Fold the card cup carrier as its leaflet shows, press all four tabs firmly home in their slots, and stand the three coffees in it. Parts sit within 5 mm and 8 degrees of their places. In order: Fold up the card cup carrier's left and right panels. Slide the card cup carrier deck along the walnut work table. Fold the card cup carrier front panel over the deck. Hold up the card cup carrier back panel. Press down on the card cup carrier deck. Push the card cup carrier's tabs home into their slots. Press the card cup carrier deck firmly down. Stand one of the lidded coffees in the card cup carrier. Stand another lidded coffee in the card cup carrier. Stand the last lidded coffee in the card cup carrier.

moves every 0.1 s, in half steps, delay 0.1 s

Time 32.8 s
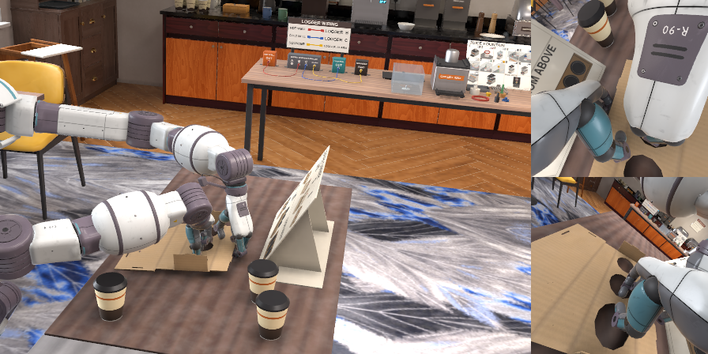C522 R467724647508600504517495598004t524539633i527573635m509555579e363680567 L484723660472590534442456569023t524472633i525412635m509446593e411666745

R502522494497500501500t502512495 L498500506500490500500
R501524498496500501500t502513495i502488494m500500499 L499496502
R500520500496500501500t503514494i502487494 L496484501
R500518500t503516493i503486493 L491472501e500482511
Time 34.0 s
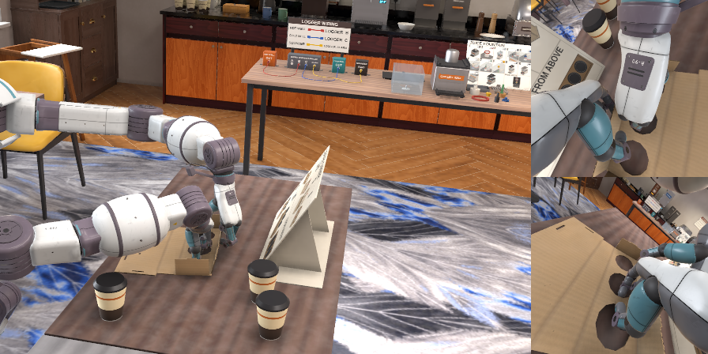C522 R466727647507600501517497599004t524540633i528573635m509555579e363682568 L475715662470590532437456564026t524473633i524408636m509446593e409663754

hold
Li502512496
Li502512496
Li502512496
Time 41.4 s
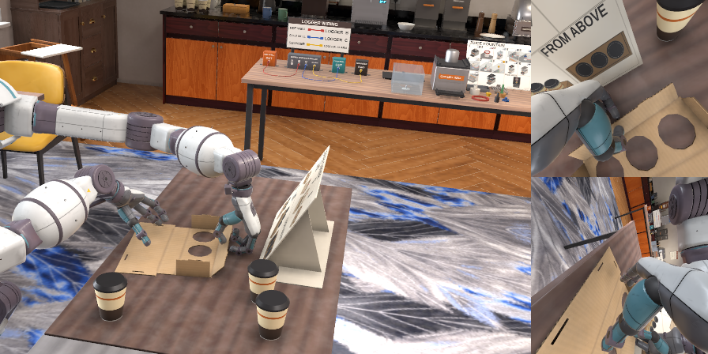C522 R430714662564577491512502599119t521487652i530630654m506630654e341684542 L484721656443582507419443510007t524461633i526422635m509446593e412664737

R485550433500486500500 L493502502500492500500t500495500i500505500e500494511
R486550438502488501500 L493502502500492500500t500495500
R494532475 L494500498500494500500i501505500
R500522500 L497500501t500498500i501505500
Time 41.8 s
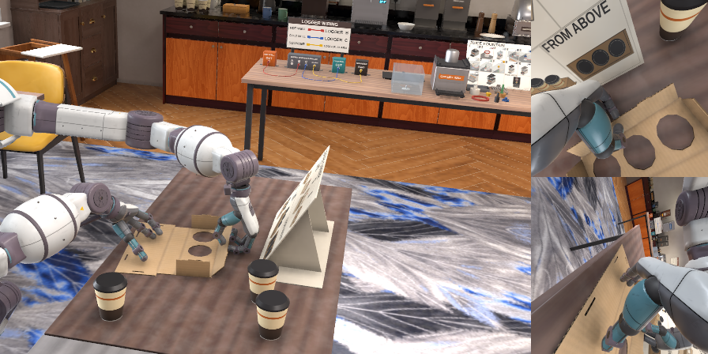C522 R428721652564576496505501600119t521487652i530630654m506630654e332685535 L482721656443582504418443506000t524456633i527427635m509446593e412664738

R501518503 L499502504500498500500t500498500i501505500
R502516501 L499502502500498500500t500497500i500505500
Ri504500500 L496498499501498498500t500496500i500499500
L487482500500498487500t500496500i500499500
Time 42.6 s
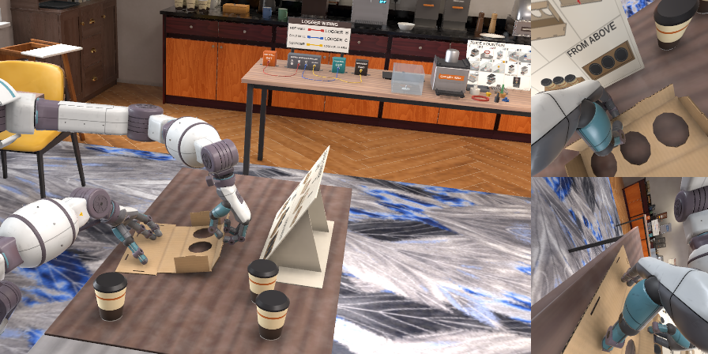C522 R428723653565576498504499600119t521487652i527631653m506630654e331686534 L479714656461592502408461504000t524450632i527429636m509446592e410661750

L463462502498502463500t502488494i503515492m500500496e486480563
L461466501497502465500i502515492m500500496e486480559
Ri505495502 L459466503497500465500m500500496
Ri504493502 L457472502497500465500m500500496
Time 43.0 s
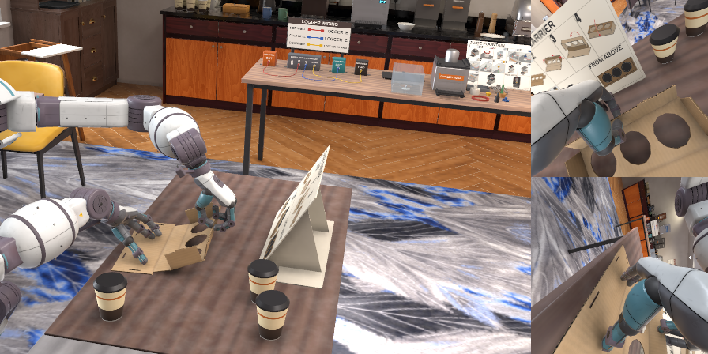C522 R427723653564577499504498600119t521487652i530634652m506630654e330686534 L473706656487599501401487505000t526449632i530430636m509446587e408657763

Ri504492503 L454474503497500465500m500500496
Ri503491503 L450478504497502465500
Ri502489504 L446482502498502463500m500500496e488496534
Ri502488504e511494506 L444486504500500464500
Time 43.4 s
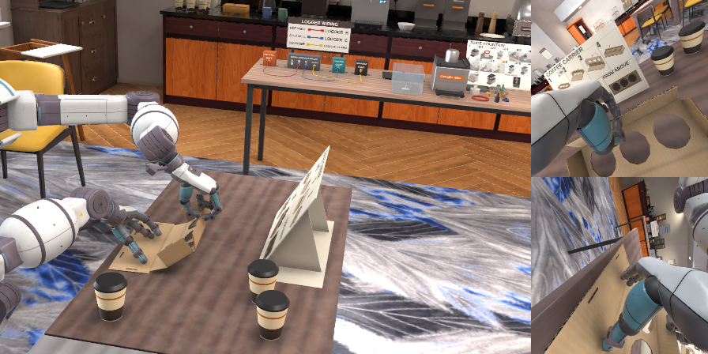C522 R427723653564577500503498600119t521486652i532635652m506630654e330686534 L465700657514599499401514505000t525449632i530430636m509446582e405657771

Ri501487504 L442486503499500466500
Ri502486504 L440484502499500468500i501516491m500498499
L438480502498500470500
Ri502486504 L440472502500500477500
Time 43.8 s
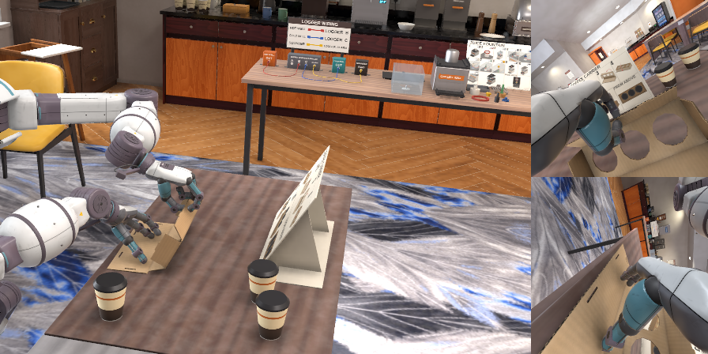C522 R427722654564577500503498600119t521486652i531633652m506630654e331686534 L455694657539592497408539504000t524449632i527430636m509445579e403656776

Ri501485505 L446468502501500485500e501486498
R505514493 L468478501
Ri502486504 L487490500
L500500500
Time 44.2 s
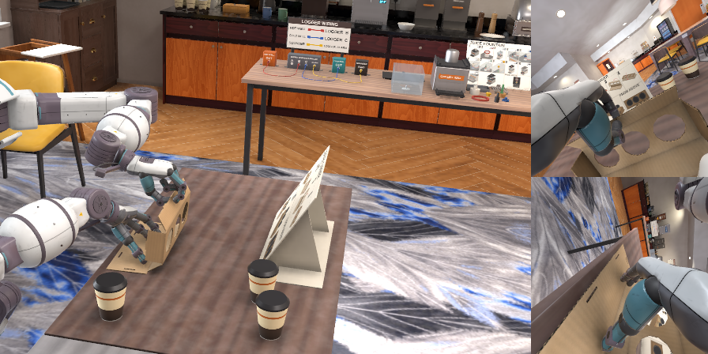C522 R427723653564577499504498600119t521486652i529630653m506630654e331686534 L446689658548588497412548505000t524449632i527431636m509444579e402655777

Ri503487503
hold
Ri504487503 L500500500500500500500
L483490500501500498500
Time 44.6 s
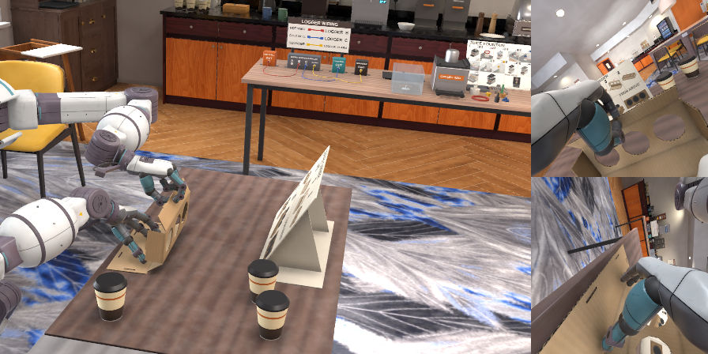C522 R427722653564577500504498600119t521487652i529630653m506630654e331686534 L446689658547588498412547504000t524449632i527431636m509444579e403655777

Ri504486504 L461478501500500494500
Ri504486504 L463476502
Ri504485504 L481486500
Ri504485503 L497496501
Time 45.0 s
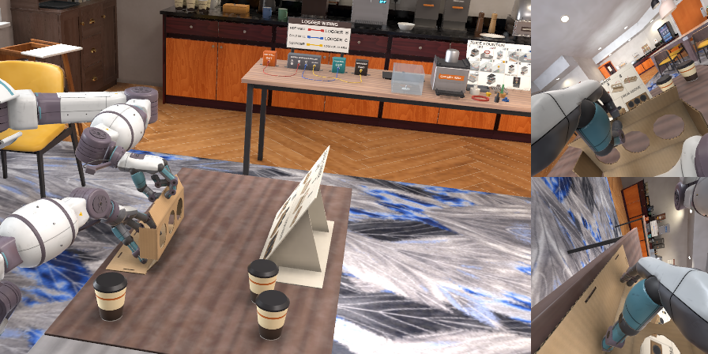C522 R427722653564576500504497600119t521487652i529628654m506630654e331686534 L440686658550586497414550505000t524450633i527432636m509444579e403655776

hold
Ri504485503
Ri504483504 L504500499
Ri504483504 L526504498500500511500e499490504
R505514493 L556512498502500524500e499488504
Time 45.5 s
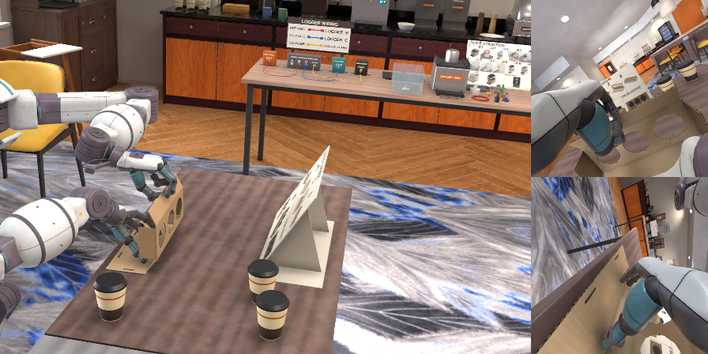C522 R427722653565576500504497600119t521487652i529626654m506630654e331686534 L440686658550586497414550504000t524450633i527432636m509444579e403655776

Ri505486503 L577518497503500533500e500492500
R504514495 L581522499503500535500e502498494
L581522499501500534500e504498489
R502512494 L578522500500500532500t502490494i502512492e506498483
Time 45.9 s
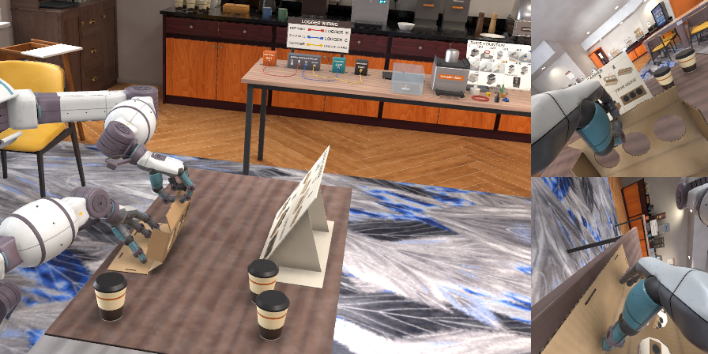C522 R428722653565576499504498600119t521487652i529624655m506630654e331686534 L452689657533595499406533505000t524450633i527432636m509444579e403653775

L559514500499500521500t501496498i501505497
Ri506489502 L534506501t501500500i501500500
R499514497491500501500i506490502 L515500501499500502500t500501500i500499500
L513498500
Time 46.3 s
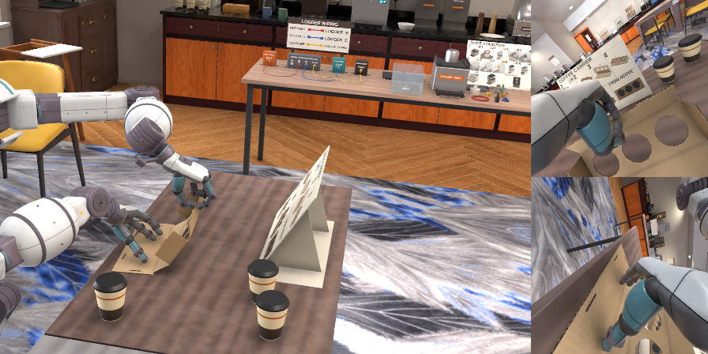C522 R428722653565576499505498600118t521487652i529621656m506630654e331686534 L463692657517599500402517505000t525451633i528432636m509444579e404653773

L528494499500500511500i500499499
L546488497502500524500t500502499i500497499
L559480495501500534500t500506500i499493499m500501503
Ri506492502 L561478496502500537500t500510500i499491500m500502508e513476456
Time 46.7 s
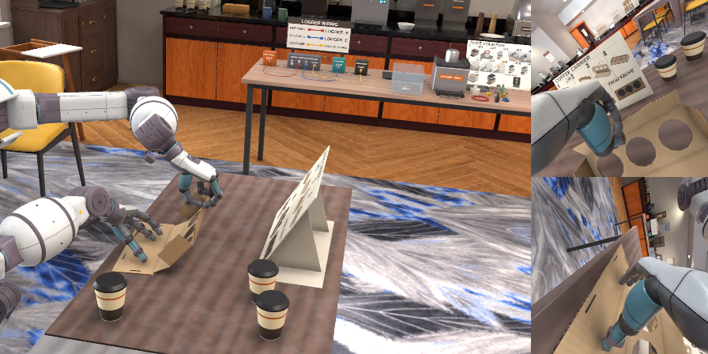C522 R428722653565576498505498600118t521487652i529620656m506630654e331686534 L468691657509600500401509505000t524452633i527429636m509444579e405652770

L561478496502500537500t500511501i499491500m500502509e514476448
L558478497501500534500t500510502i499492500m500500508e517478440
Ri506491502 L539488497500500523500t500506501m500500506
Lt500503500
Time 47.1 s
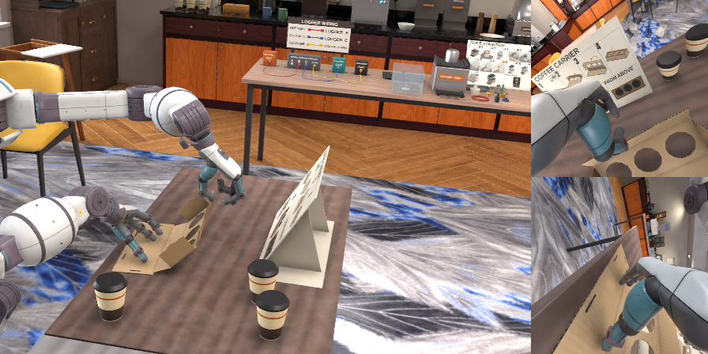C522 R428722653565576498505498600118t521487652i529620656m506630654e331686534 L478686656483599501402483505012t524464634i526418635m509446589e409647759

Ri507492501 L504498499m500500502
Ri506493501
hold
hold
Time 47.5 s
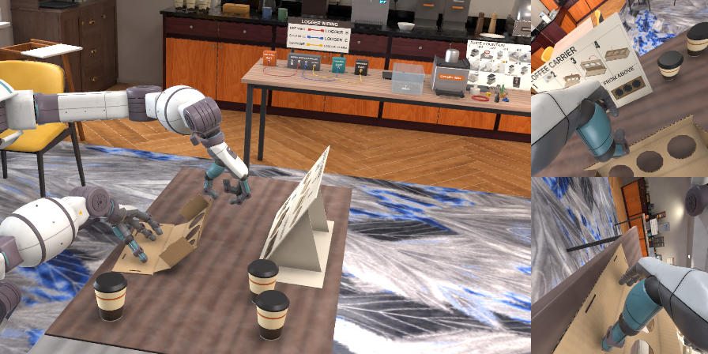C522 R428721653565576498505498600118t521487652i530620656m506630654e331686534 L480685656479598501402479505016t524467634i526416635m509446592e409647756

Lt500503503i499497505m500500504
Ri506493502 Lt500514514i499483516m499499522
Lt501526519i501467518m498476548
Lt501538513i505463510m497440553
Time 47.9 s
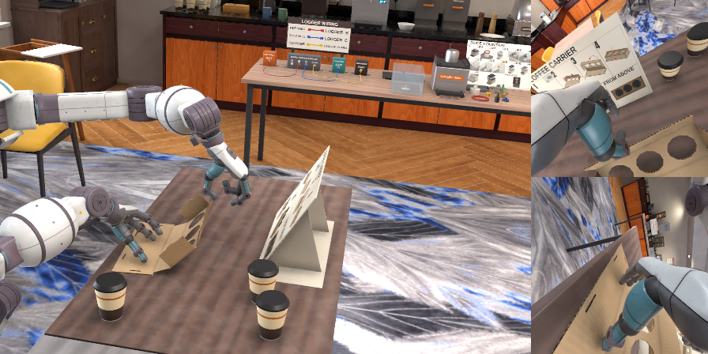C522 R428722653565576498505498600118t521487652i530621656m506630654e331686534 L480685656479598501402479505024t524472639i524409644m508447601e409647756

Ri506492502 Lt499528505i505478502m499430535
Ri506493501 Lt497517500m500450511
Ri506494501 Lt497506499i501496499m500478500
Ri507495501 Lt498504499
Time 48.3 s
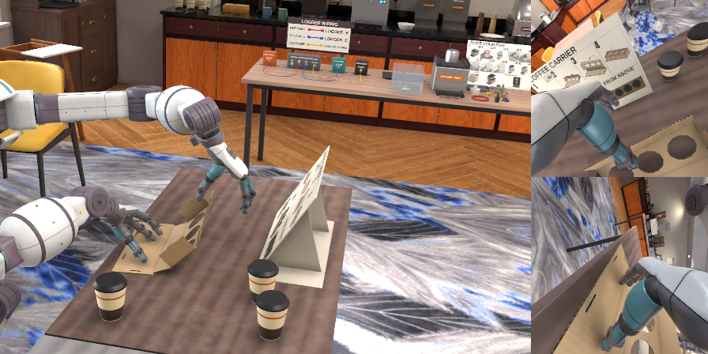C522 R428722653565576498505498600118t521487652i530620656m506630654e331686534 L480685656479598501402479505115t524510653i529373654m506376655e409647757

Ri506492502
hold
Ri506493501
Ri507495501
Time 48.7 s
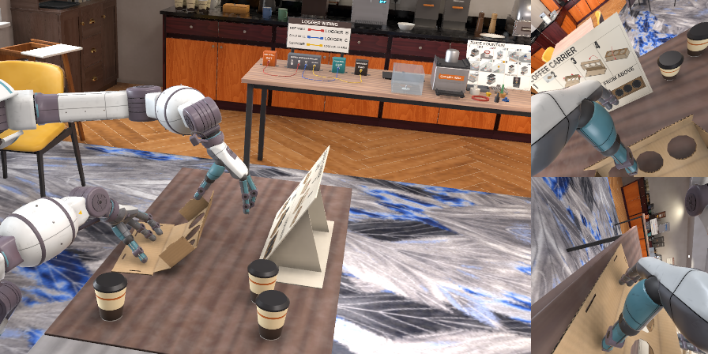C522 R428722653565576498505498600118t521487652i530620656m506630654e331686534 L480685656479598501402479505119t522514652i529370653m506370654e409647757

hold
Ri507496501
hold
Ri506495501 Li500502501m500501500
R495508496 L510506491t500496501i500507501m500505500
R487496493 L524512474501500504500t500495501m500506500
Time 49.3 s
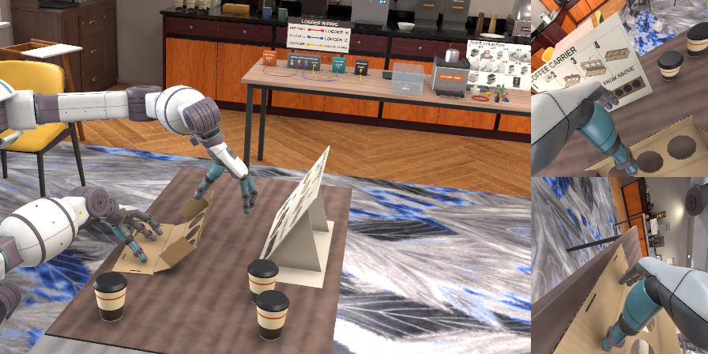C522 R428722653565576498505498600119t521487652i530621656m506630654e331686534 L480685656479598501402479505119t521514652i529370653m506370654e409647757

R475492491 L535518461502502507500t500494501m500505500
R463494489493502502500i504495501 L537518456502502507500t500494501i500501500m500501500
R455500489 L536520458501502504500t500498500m500501500
R452502492 L533522461499502504500
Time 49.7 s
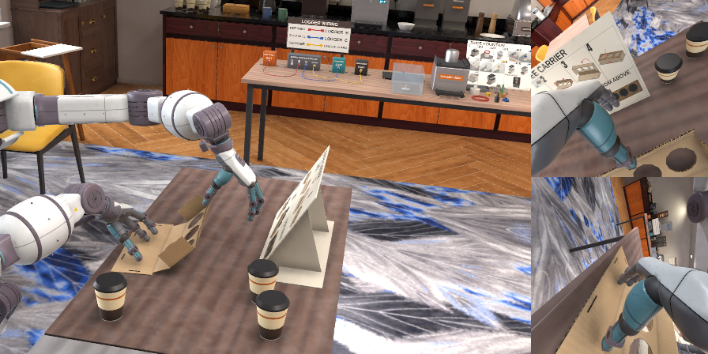C522 R423720651565576496506500600117t521487652i534618656m506630654e329685532 L486688650475597502403475506110t522507653i529377654m506376654e411648746

R458510492 L523532472499502504500
R470522494497500501500i501499500 L508546484501500503500i500499500e500514481
R482526496i501500500 L494554494501500503500e500516500
R491522497i501500500 L487554500
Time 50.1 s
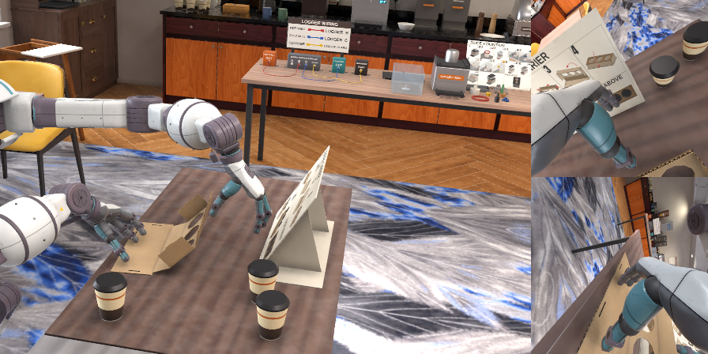C522 R416721650565576495507500600116t521486652i532617656m506630654e324686529 L490694644472596502404471507109t522506653i529378655m506377654e412650737

L473540503500500506500
L456512506500500513500
Ri505498501 L439486504502500520500
L437476505502500524500
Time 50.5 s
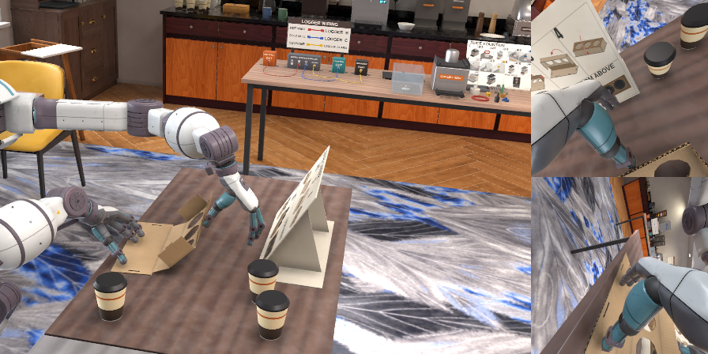C522 R415722649565576496507499600117t521486652i527618656m506630654e322687528 L484701644467594502406467507109t522506653i529377655m506377654e412654740

Ri506498501 L437480503502500526500
L435488505502500524500t499502500e499496508
Ri507499500 L432494506502500524500e497500514
L430496505503500522500e497504514
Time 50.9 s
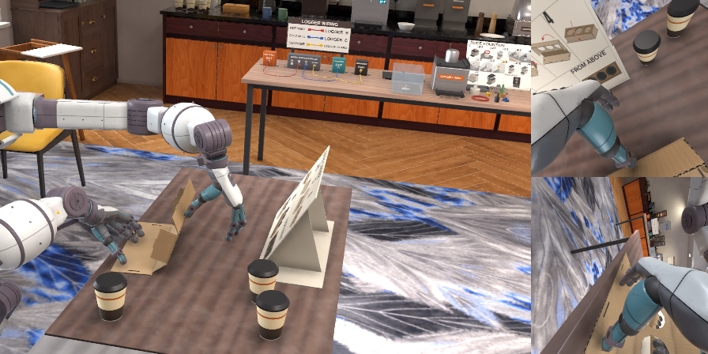C522 R415722649565576496507499600117t521486652i527618656m506630654e322687528 L470697645453588503412453506109t521506653i529377655m506377654e412654742

Ri507499500 L448500503502500518500e500504506
Ri508499501 L475500500t500502500e499504504
L496500501e500502500
Ri508498501
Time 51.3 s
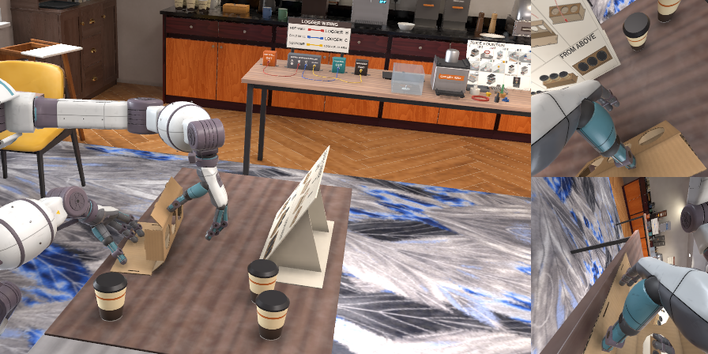C522 R415722649565576496507499600117t521486652i528618656m506630654e322687528 L459696646443582504418443506110t521507653i529377655m506377654e412654744

hold
Lt500500499
Ri508499500
Lt500500499
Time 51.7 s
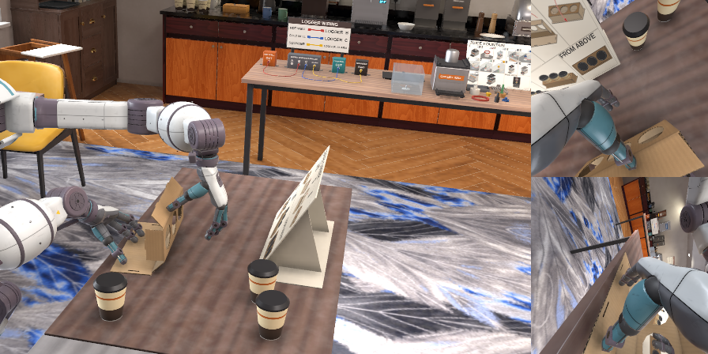C522 R415721649565576496507498600117t521486652i529618656m506630654e322687528 L459696646443582504418443506110t521507654i529377655m506377654e412654744

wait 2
Ri508498501
hold
Ri508497501
L494504500500500500500
Ri508497501 L470508502499500502500t500499501
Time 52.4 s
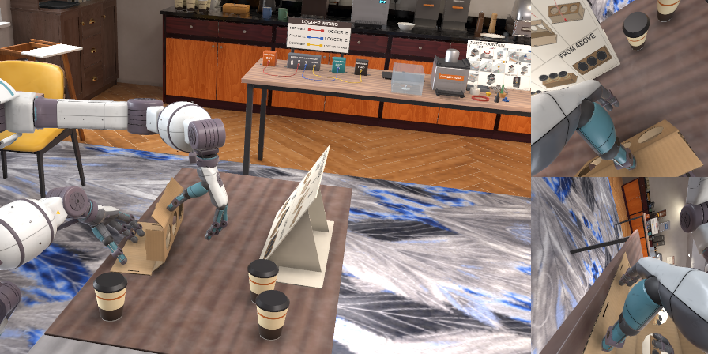C522 R415721649565576496507498600117t521486652i529618656m506630654e322687528 L459696646443582504418443506110t521507653i529377655m506377654e412654744

L446510504500500506500
L433514504500500506500t501499501
L434518502502500507500e495512526
R500518500492500504500i507497501 L437526503501500509500e496514524
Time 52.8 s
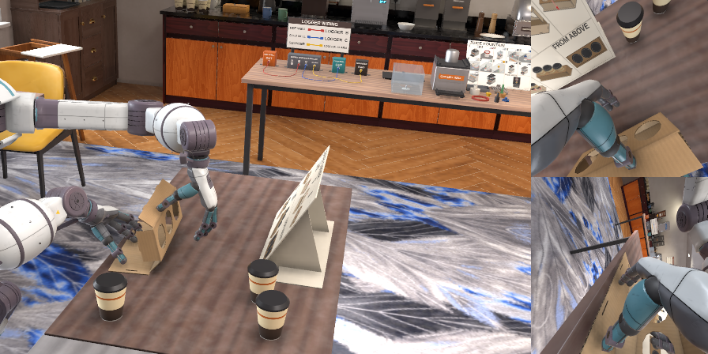C522 R414721649565576497507498600118t521486652i530619656m506630654e322687528 L450697646440580504420440506110t521507653i529377655m506377654e411657748

L439532504500500511500e495522521
L442540503502500513500e494530517
Ri507498500 L453538502502500513500t502498500e496524511
L472526501t503498500
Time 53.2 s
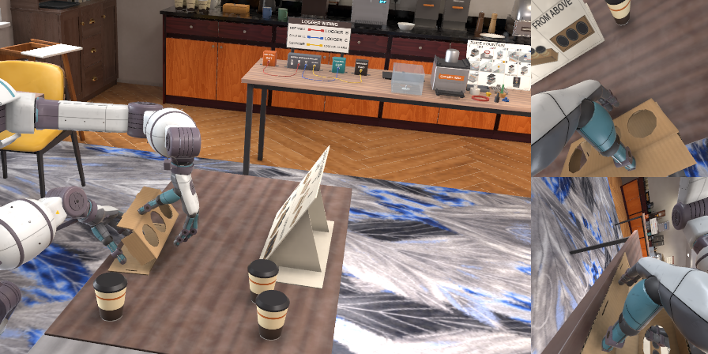C522 R414721649565576497507498600117t521486652i531619656m506630654e321687528 L437702647435576505425435506111t520508653i529377655m506377654e410661752

Ri506499500
Lt503496501
Lt503496501
R500516500 Lt504496501
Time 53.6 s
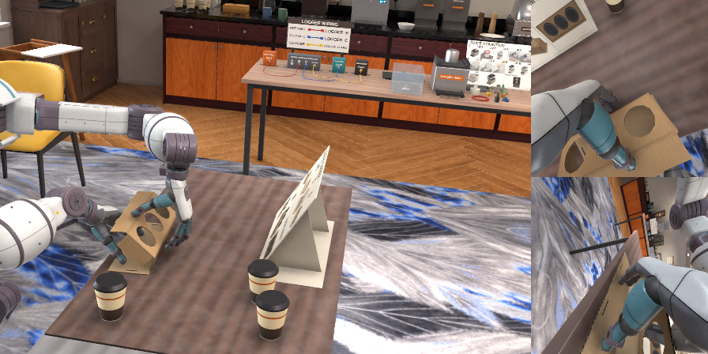C522 R414721649565576497507498600118t521486652i530619656m506630654e321687528 L433705647432573505427432505111t520508653i529377655m506377654e410662753

hold
Lt504496501
Ri505498501
Lt504495501
Ri505497501 Lt504495502
hold
Ri505498500
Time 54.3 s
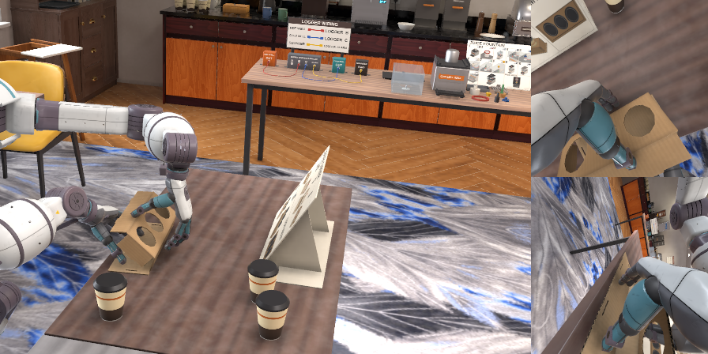C522 R414721649565576497507498600118t521486652i530619656m506630654e321687528 L433705647432573505427432505111t521508653i529377655m506377654e410662753

Ri505499500 Lt503495501
hold
Lt503495501
L502504501
Ri505498501 L498502499500500500500
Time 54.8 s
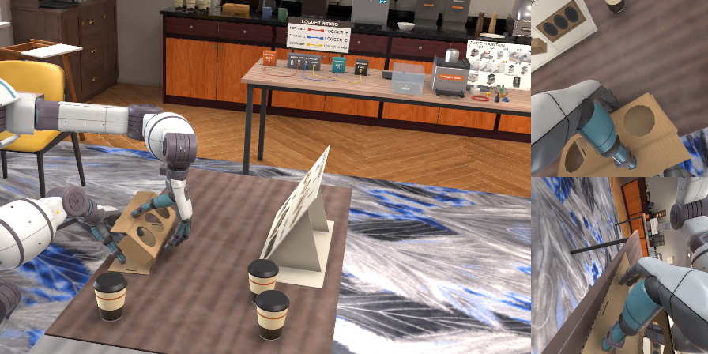C522 R414721649565576497507498600118t521486652i530619656m506630654e322687528 L433705647432573505427432506110t522507653i529377655m506377654e410662753

L496502501500502500500
L494500500
L496500501t502497501
L496500501501502498500t501498500
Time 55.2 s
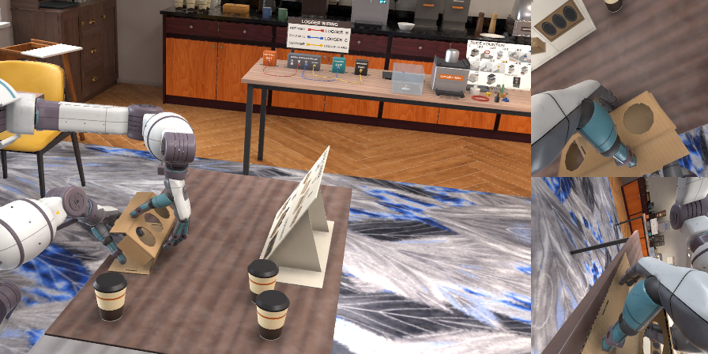C522 R414721649565576497507498600118t521486652i530619656m506630654e322687528 L432705647432573506428431506107t523504654i529377655m506377654e410663754

L496500501t500499500
Ri505499500
Lt499500500
Ri505500500 Lt498501500i501501500
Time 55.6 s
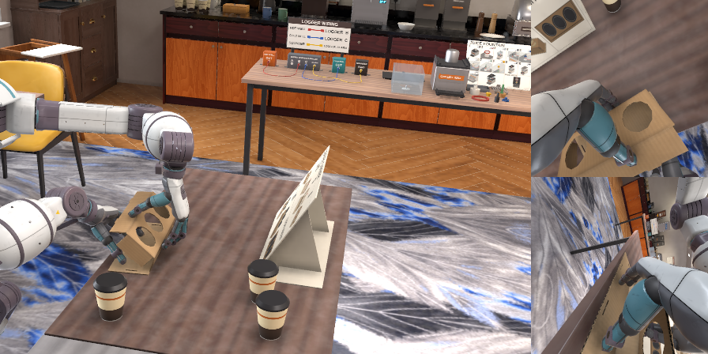C522 R414721649565576497507498600118t521486652i530619656m506630654e322687528 L431704648432573507427432507107t524504654i529377654m506377654e409662754

hold
Ri505499500 Lt498501500
hold
Ri505498501
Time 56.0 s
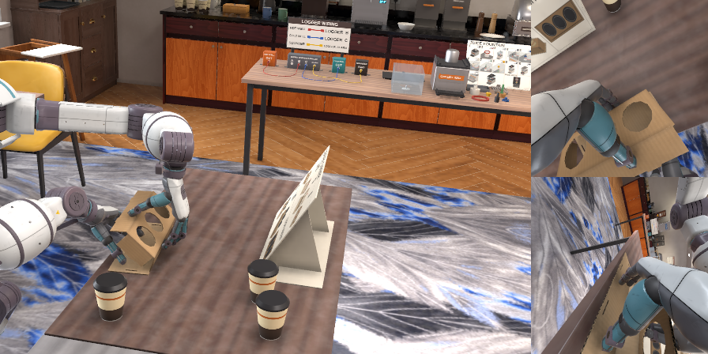C522 R414721649565576497507498600118t521486652i530620655m506630654e322687528 L431704648432573507427432507110t522507654i530377654m506377654e410662754

Lt499499500
Ri505497501 Li499501500
Lt499499500
R500514500
R498502499 L496510501498500493500i500501501
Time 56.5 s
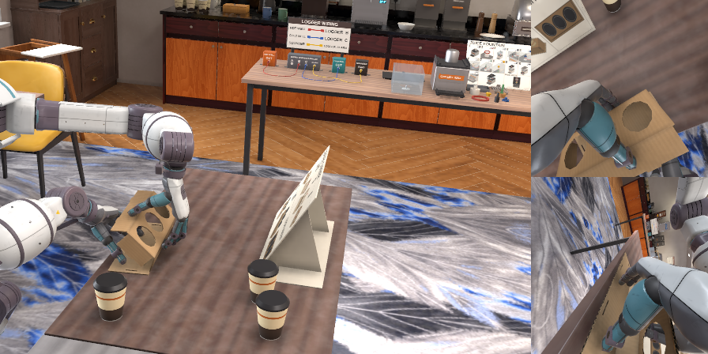C522 R414721649565576497507498600118t521486652i529619656m506630654e322687528 L431704648432573507427432507110t522507653i530377654m506377654e410662754

R489488500t500507501i503496501m500498500 L487516502498500487500t499498500
R456482499499492502500t500507502i501500500m500494501e481476483 L484516503498500482500
R420478498508482501500i498503498m500494500 L484512503497500480500
R401474493513476500500i498505498m500495500 L484510503497500478500t499496501
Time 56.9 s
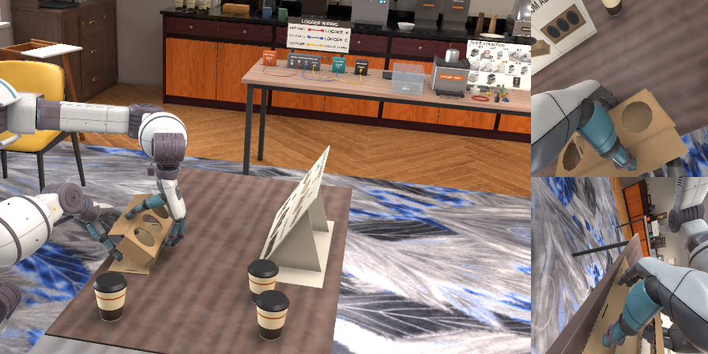C522 R409719649564577499504498600109t521492653i532618656m506626655e321685527 L429707648439579506421438507112t522509653i530377655m506377654e409663756

R403470493513472500500t500503501m500501500 L485510501499500478500t499495501
R428460494510468501500t500501500m500499500 L489510502499500478500t499495501i500500499
R456448493506464502500 L490512503497500480500
R482442492501462503500m500498500 L490512503497500480500t500495501
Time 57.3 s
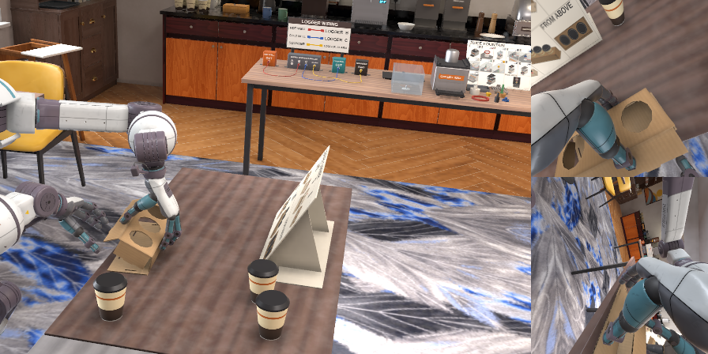C522 R392713649563576516487491599108t521495654i530622654m506625655e306678518 L427708648450586505414449508111t520508653i530377655m506377654e408662760

R500442489500462500500 L489512502498500480500
R520450484502462501500 L489512500499500478500t500495501
R536456481503462499500e534500512 L489512500498502480500i500501501m500501501e496496511
R547460480503462499500e545504518 L494508500498502487500
